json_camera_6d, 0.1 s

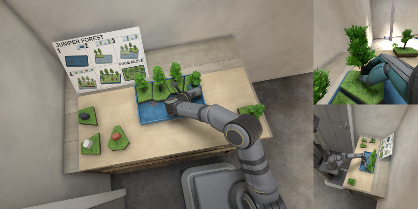R 184 -102 961, 6 -52 85, 100 -2 -8, 4, tips 12 30 104, 17 46 105, 3 47 105. Base. Camera 961, -7 -36 -93
{"arm": {"position": [0.184, -0.102, 0.961], "rotation": [-0.059, -0.853, -0.519, 0.997, -0.020, -0.080], "gripper": 0.004, "thumb": [0.012, 0.030, 0.104], "index": [0.017, 0.046, 0.105], "middle": [0.003, 0.047, 0.105]}, "base": [0.000, 0.000, 0.000]}

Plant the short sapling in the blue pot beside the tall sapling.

{"arm": {"position": [0.185, -0.102, 0.969], "rotation": [-0.058, -0.853, -0.519, 0.997, -0.020, -0.079], "gripper": 0.000, "thumb": [0.014, 0.045, 0.098], "index": [0.017, 0.038, 0.102], "middle": [0.004, 0.039, 0.102]}, "base": [0.000, 0.000, 0.000]}
